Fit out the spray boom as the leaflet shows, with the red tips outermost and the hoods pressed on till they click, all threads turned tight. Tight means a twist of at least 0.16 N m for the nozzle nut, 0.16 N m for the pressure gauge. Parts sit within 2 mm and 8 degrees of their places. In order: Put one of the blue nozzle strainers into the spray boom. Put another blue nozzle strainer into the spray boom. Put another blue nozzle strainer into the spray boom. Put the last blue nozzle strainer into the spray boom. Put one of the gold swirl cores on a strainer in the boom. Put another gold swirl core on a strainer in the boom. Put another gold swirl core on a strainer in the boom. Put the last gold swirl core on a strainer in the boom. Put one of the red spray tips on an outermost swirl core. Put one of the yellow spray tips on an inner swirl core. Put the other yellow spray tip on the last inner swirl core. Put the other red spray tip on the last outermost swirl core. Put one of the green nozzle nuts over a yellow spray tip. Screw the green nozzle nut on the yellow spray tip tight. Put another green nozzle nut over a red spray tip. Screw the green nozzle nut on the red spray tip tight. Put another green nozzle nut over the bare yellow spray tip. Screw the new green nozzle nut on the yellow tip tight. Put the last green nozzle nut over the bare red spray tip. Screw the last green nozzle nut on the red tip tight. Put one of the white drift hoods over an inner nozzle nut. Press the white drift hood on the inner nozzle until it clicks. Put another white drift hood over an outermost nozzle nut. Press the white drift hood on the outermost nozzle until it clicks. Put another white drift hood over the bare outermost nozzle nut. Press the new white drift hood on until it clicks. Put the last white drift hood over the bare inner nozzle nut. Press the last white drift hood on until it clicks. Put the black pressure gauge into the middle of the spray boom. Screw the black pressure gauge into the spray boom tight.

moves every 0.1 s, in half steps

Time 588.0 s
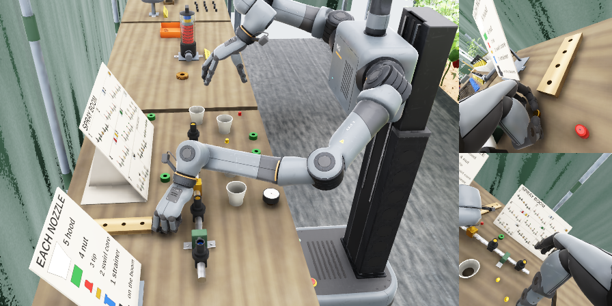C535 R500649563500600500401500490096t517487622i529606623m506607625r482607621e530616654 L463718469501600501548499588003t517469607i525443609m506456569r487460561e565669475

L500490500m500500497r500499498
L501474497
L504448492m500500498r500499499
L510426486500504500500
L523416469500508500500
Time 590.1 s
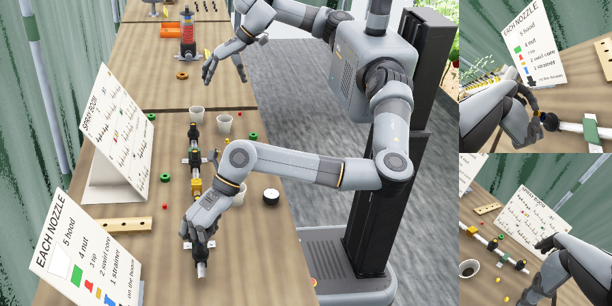C535 R500649563500600500401500490096t517487622i529606623m506607625r482607621e530616654 L487689432501600501573499569003t517469607i525443609m506456566r487459559e595654452

L500516500
L502528499
L502526499
L500516500
hold
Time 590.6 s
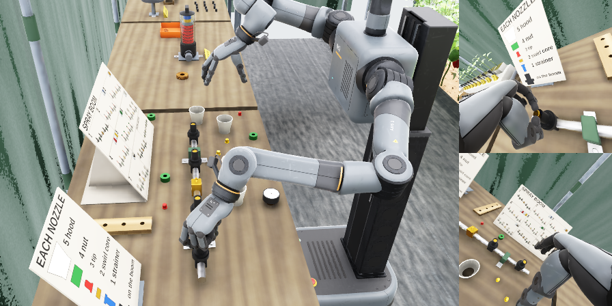C535 R500649563500600500401500490096t517487622i529606623m506607625r482607621e530616654 L487693431501600501573499569003t517469607i525443609m506456566r487459559e596655452

Lt500497499i500503498m500499499r500499499
Lt500499500i500501500m500500499r500500499
Lt500501500i500499500m500501500r500501500
Lt500502500m500501501r500501501
L500504500t500502500i500498500
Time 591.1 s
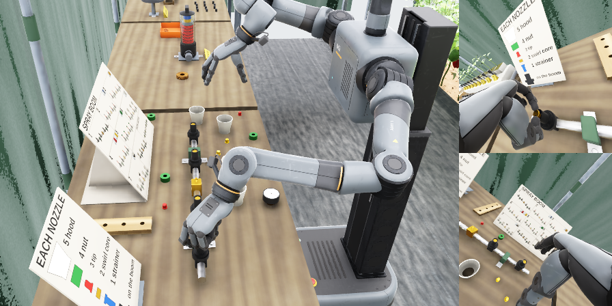C535 R500649563500600500401500490096t517487622i529606623m506607625r482607621e530616654 L487693432501600501573499569004t517470607i525442609m506457566r487459558e596656452

Lt500503500i500497500
Lt500503501i500496501
Lt501503501
L500500500t501504501i501493501m500500501r500500501
L500492500t500501500i501491501m500500504r500500504e501490497
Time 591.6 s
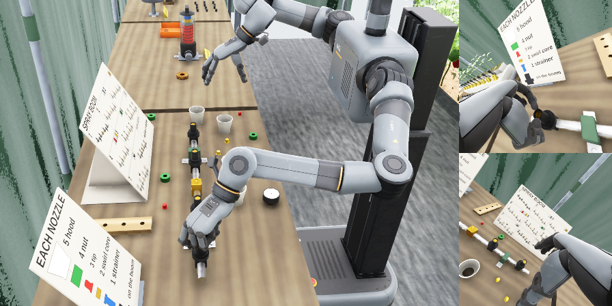C535 R500649563500600500401500490096t517487622i529606623m506607625r482607621e530616654 L487694432501600501573499569009t518474608i525439608m506457566r487459559e596656452

L500482500i501491501m500500506r500501505
L500472500501500502500i500498500m500500506r500501505
L500470500t500499500i500502500m500499505r500500504
L500480500
hold
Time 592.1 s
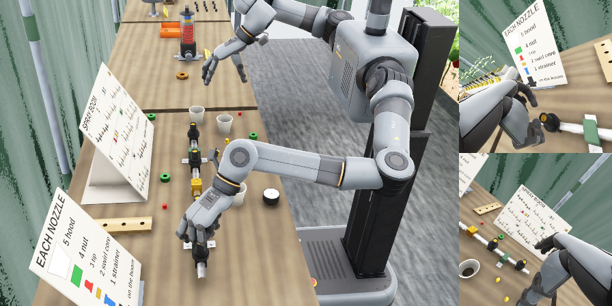C535 R500649563500600500401500490096t517487622i529606623m506607625r482607621e530616654 L487688432500600501573499569012t517473607i526434609m506456574r487460566e596653451

Lr500500501
hold
hold
L501488502
L501476502
L500458500
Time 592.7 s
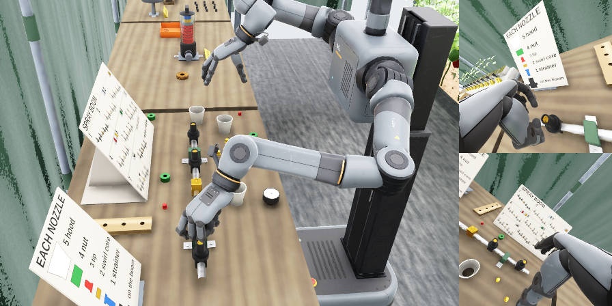C535 R500649563500600500401500490096t517487622i529606623m506607625r482607621e530616654 L487685432500600501573499568012t517473608i526434609m506456575r487460567e595652451

L502446499
L500448500
L500458500
L500476500
hold
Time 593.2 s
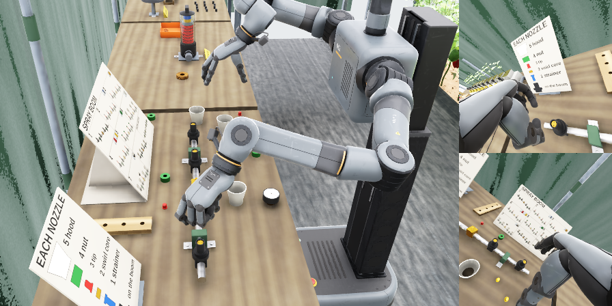C535 R500649563500600500401500490096t517487622i529606623m506607625r482607621e530616654 L487674432500600501573499568012t517473608i526434609m506456575r487460567e594648450

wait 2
Lt500501501i500499502m500500501
Lt499507508i501491510m500499512
Lt499521515i502476516m500487533
Lt500533514i503467512m500458546
Lt501531507i502473504m500446537
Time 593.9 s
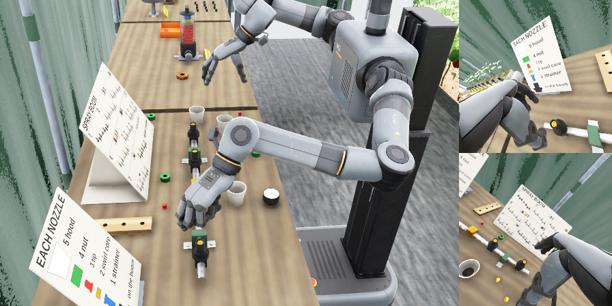C535 R500649563500600500401500490096t517487622i529606623m506607625r482607621e530616654 L487674432500600501573499568050t516493623i527410625m506443609r487460567e594648450

Lm500451516
Lt500508498i501494498m500472502
hold
Lm500496499
R499498515500502500500 L503500514500504500500t500495501i500504500m500506499
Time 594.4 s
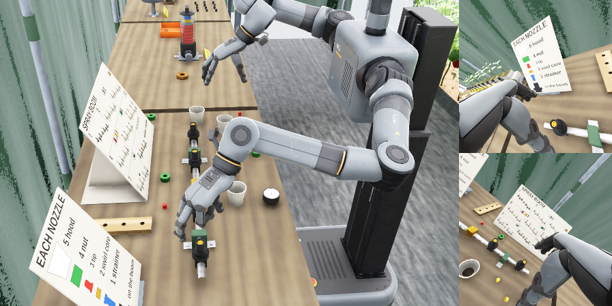C535 R500649563500600500401500490096t517487622i529606623m506607625r482607621e530616654 L487674432500600501573499568096t517512622i529398625m506393625r487460567e594648450

R492498539500504500500 L507500538500512500500t500489502i499509500m500512500
R485498568500506500500 L509498564500522500500t500490501i499510499m500512500
R481502593500508500500 L513500587500532500500t500488500m500512500e523498494
R481506606500512500500 L514504599500536500500t500489500i499506499m500512500e521496495
R479508606500512500500 L515508600500536500500t500489500i499510500m500512500
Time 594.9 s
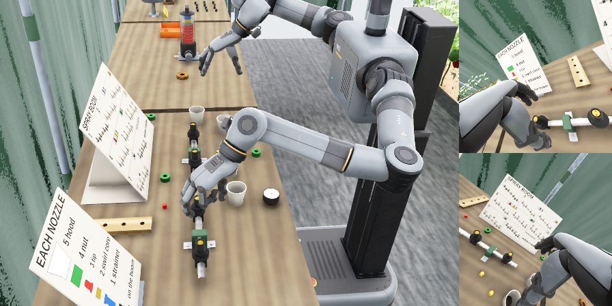C535 R496649582500600499400500497096t517487622i529606623m506607625r482607621e538617670 L490675450500600501586499550069t517496624i527410624m506411625r487460567e599648449

R478510604502510499500 L513508599500536500500t500487500i499513500m500512500
R478512604502510499500 L512508597502536499500t500489500i499512500m500512500
R477512605502512499500 L514510599502536499500t500490500i499512500m500512500
R477512605502512499500 L514508599502536499500t500491500i499510500m500505500
R478514604500510500500 L514508599502536499500t500492500i500505500m500505500
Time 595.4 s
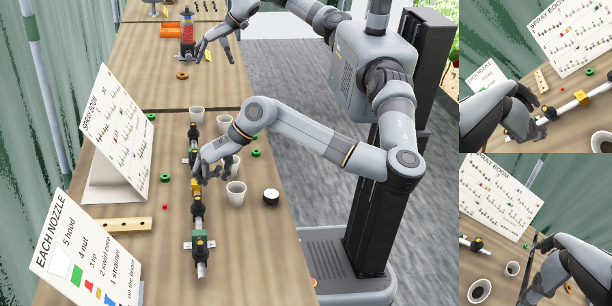C535 R489652611500600500400500507096t517487622i529606623m506607625r482607621e556616688 L494677477500600501598500518035t517480624i526429625m506428625r487460567e601651450

R478516604500510500500 L513510599500536500500t500497500i500503500m500504500
R482516589503510501500 L513510599500536500500t500497500
R486516566502508499500 L512510597502538499500t500497499i500503499m500502499r500500499
R492512539500504500500 L514510597502536499500t500498500i500501500m500501500r500501500
L514512597502536499500
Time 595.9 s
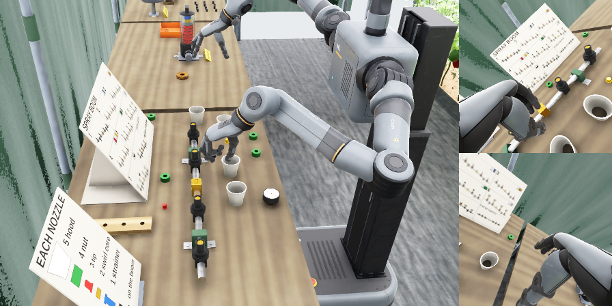C535 R485657632500600500401500515096t517487622i529606623m506607625r482607621e570614694 L498679504500600500599500483025t517474623i525433624m506432624r487460566e595655452

L514512597502536499500
R500500500 L513510599500536500500i500499500
L513510601500536500500m500499500r500499500
L514512599502536499500
L514512599502536499500
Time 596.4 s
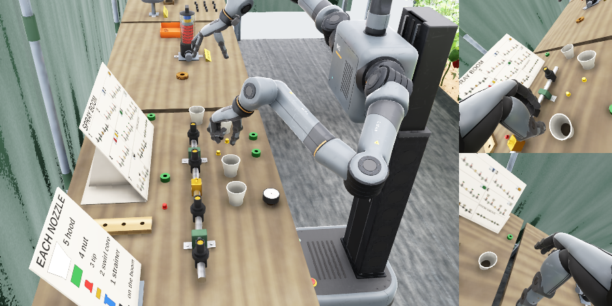C535 R485657632500600500401500515096t517487622i529606623m506607625r482607621e570614695 L502682532501600500587500451027t517475624i525432625m506432625r487460567e583660458

L514512597501536502500
L514514597501536502500
L513514599502536499500
L513514599502536499500
L514514599500536500500
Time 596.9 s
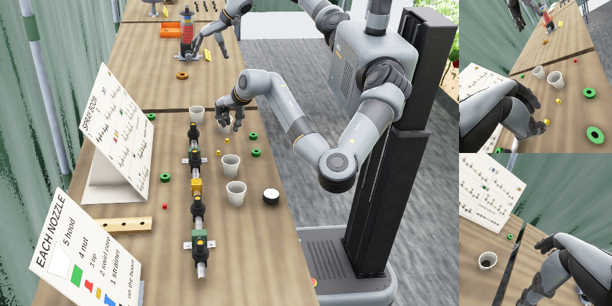C535 R485657632500600500401500515096t517487622i529606623m506607625r482607621e570614695 L505686559500600501565500424027t517475624i525432625m506432625r487459567e569665469

L514514599500536500500
L514514599502536499500
L514516597502536499500
L514516597503536501500
L514516599501536502500
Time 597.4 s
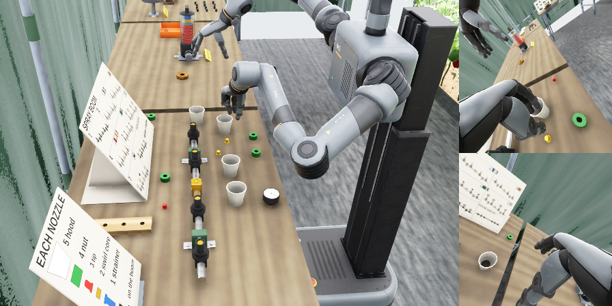C535 R485657632500600500401500515096t517487622i529606623m506607625r482607621e570614695 L509690586501600501535500406027t517475624i525432625m506432625r487459567e555667486

L514518599500536500500
L512520597502536499500
L512522597503536501500
L514526597501534502500
L515530594500534500500
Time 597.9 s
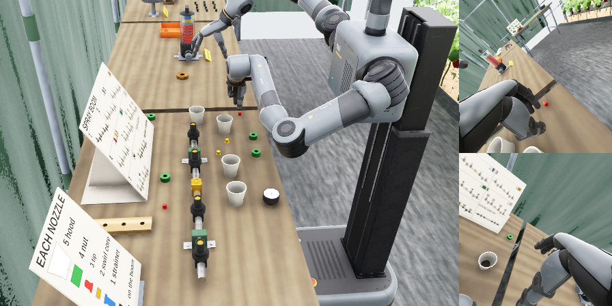C535 R485657632500600500401500515096t517487622i529606623m506607625r482607621e570614695 L513696613501600500501500400027t517475624i525432625m506432625r487459567e545665508

L512532578502528499500
L507532552503518501500
L503526527501510502500
L501516508
hold
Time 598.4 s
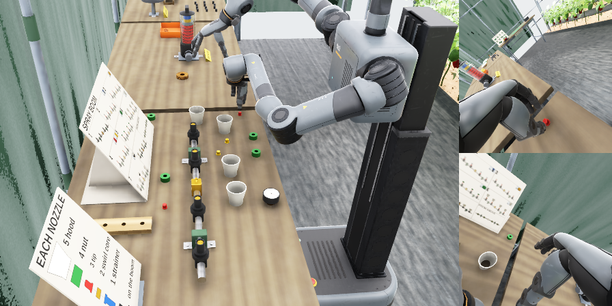C535 R485657632500600500401500515096t517487622i529606623m506607625r482607621e570614695 L515704626500600500485500401027t517475624i525432625m506432625r487459567e544665521

R499498498
L499500498
R500500500 L500500500
hold
hold
hold
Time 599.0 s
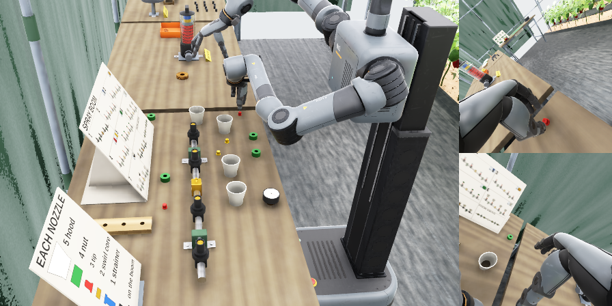C535 R484657632500600500401500515096t517487622i529606623m506607625r482607621e570614694 L515704626500600501485501401027t517475624i525432625m506432625r487459567e544665521

L499516498t500496500i500504500m500505500
L497530499t500495499i500501500m500502499r500500499
L497536499t500498500i500501500m500502500r500501500
L497532499502500499500t500499500i500501500m500501500
L499522498t500495499i500503500m500503500r500500499
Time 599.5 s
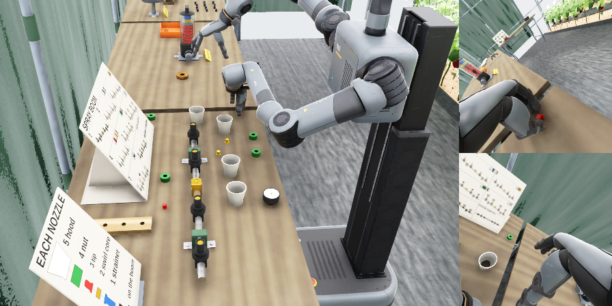C535 R484657632500600500401500515096t517487622i529606623m506607625r482607621e570614694 L515711626501600501485501401020t517471624i525434625m506435625r487460567e545668521

L502512499t500499500i500501500m500501500r500499500
L500506500t500495499i500502499m500502499r500500499
L500502500t500502500i500501500m500500501r500500501
Lm500500501
Lt500500501m500502501
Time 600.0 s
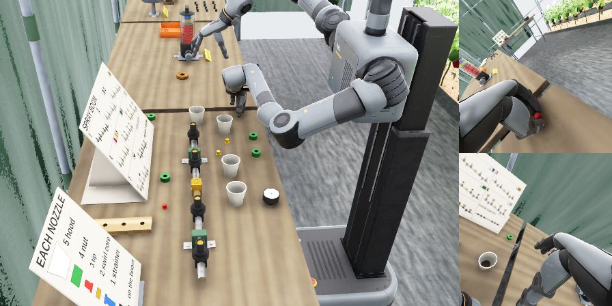C535 R484657632500600500401500515096t517487622i529606623m506607625r482607621e570614694 L515712626501600501485502401017t517470623i525436624m506436625r487460567e546668521

Lt500497500i500504500m500506499
Lt500496500m500506499
Lt500495500i500505500m500506500
Li500505500m500505500
Lt500496500i500505500m500505500
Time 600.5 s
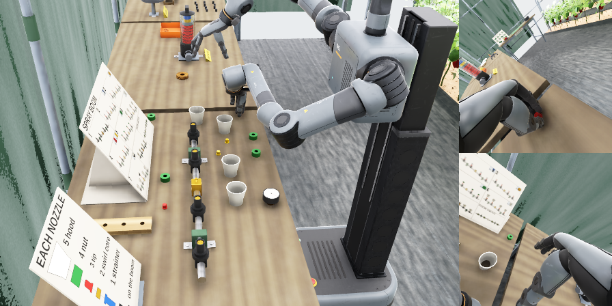C535 R484657632500600500401500515096t517487622i529606623m506607625r482607621e570614694 L515712626501600501485501401006t517465624i525442625m506445625r487460567e546668521

Lt500499500i500501500m500501500
Lt500495498i500502499m500501499r500500499
Lt501490497i500504498m500503498r500500497
Lt501488496i500505498m500504498
Lm500504498r500500497
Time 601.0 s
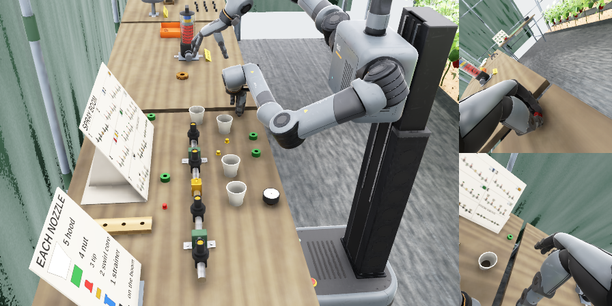C535 R484657632500600500401500515096t517487622i529606623m506607625r482607621e570614694 L515712626501600501485501401003t517463623i525442625m506446624r487460564e546668521

Li499507498m500505498r500500497
Lt501492498i499506498m500504498r500500497
Lt501494498i500505498r500500497
Lr500500497
R498498501 L500498500m500503499
